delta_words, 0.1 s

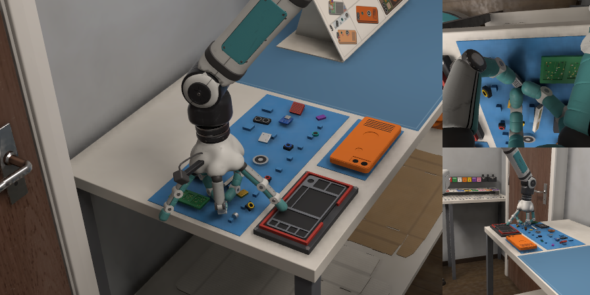R -50 867 1073, 6 100 -7, 3 7 100, 15, tips 0 -15 132, 108 -35 133, 9 12 132, -9 13 132, -108 -35 133. Base. Camera 874, -4 57 82, 100 6 0

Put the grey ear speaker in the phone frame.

R right 12 up 14 near 8 ccw 7 tipleft 1 close 2t500501499i500500500m500500499r501499499l500500500
